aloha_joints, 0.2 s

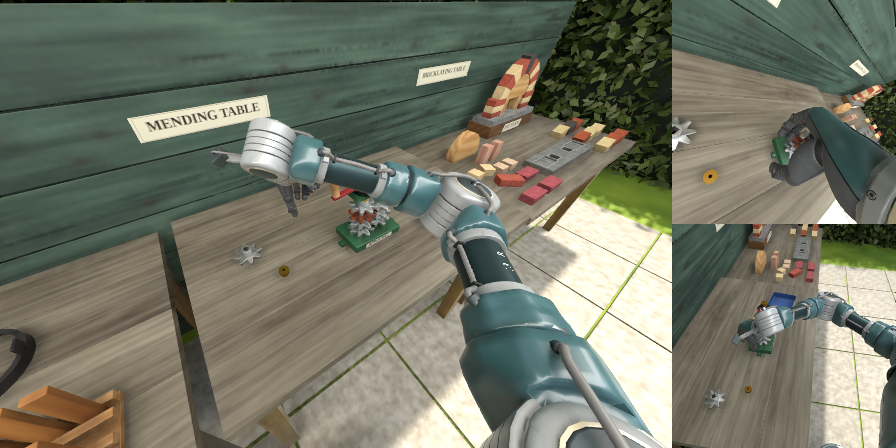R joints 82 35 -69 105 45 -111 84, 585 -127 228, 4 -6 -100, 85 -52 7, 42, tips 15 18 124, 24 75 125, 6 75 125, -10 40 66, -22 39 59. Torso joints 631. Base. Head -23 42. Camera 131 -35 578, 68 -28 -68, -39 -92 0
[1.436, 0.618, -1.199, 1.838, 0.778, -1.940, 1.464, 0.44, 0.015, 0.018, 0.124, 0.024, 0.075, 0.125, 0.006, 0.075, 0.125, -0.010, 0.040, 0.066, -0.022, 0.039, 0.059, 0.631, 0.000, 0.000, 0.000, -0.395, 0.740]

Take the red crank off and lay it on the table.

[1.550, 0.609, -1.258, 1.767, 0.837, -2.021, 1.563, 0.44, 0.015, 0.018, 0.124, 0.024, 0.075, 0.125, 0.006, 0.075, 0.125, -0.010, 0.040, 0.066, -0.021, 0.039, 0.060, 0.630, 0.000, 0.000, 0.000, -0.396, 0.740]
